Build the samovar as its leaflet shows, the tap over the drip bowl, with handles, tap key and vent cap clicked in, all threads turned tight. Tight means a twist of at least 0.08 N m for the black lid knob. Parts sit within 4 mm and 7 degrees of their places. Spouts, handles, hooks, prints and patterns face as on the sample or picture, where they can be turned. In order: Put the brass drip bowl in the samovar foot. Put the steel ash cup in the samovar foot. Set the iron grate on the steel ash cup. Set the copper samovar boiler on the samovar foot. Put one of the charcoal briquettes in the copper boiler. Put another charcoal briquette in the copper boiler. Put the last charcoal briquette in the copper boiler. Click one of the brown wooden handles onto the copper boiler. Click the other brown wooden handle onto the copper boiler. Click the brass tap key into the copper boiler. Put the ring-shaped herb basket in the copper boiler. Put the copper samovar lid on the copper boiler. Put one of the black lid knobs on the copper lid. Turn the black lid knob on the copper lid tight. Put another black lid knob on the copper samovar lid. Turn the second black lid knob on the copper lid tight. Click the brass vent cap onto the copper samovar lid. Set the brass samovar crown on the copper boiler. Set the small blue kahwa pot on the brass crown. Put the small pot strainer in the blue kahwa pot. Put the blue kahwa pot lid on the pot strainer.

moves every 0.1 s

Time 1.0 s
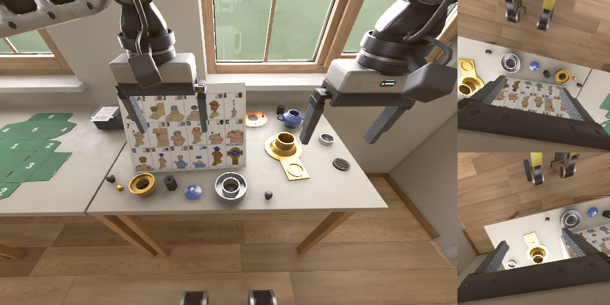C546 R548553309500600500400500499110e612509276 L472554318500600500400500498110e405513294 E499546

hold
R500498500 L500498500
R500494500e500494500 L500494500e500494500
R500490500e500490500 L500491500e500490500
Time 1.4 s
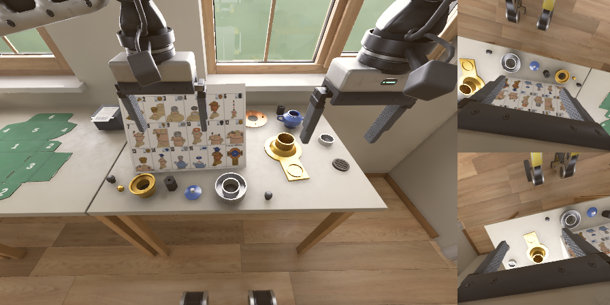C546 R548553309500600500400500499110e612510276 L472554318500600500400500498110e405513294 E499546

R500493500e500492500 L500493500e500492500
hold
hold
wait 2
B501500501
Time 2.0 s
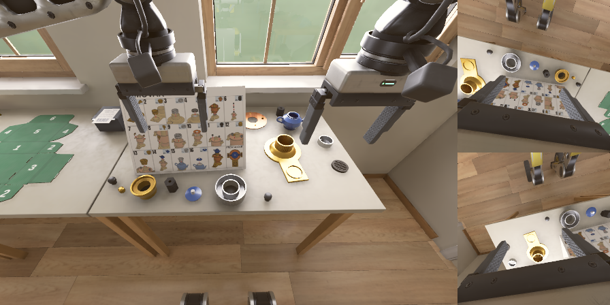C546 R548553309500600500400500499110e612509276 L471554318500600500400500498110e405512294 E499546

B504500508
B510500521
R499500501 B517501535
B524501547
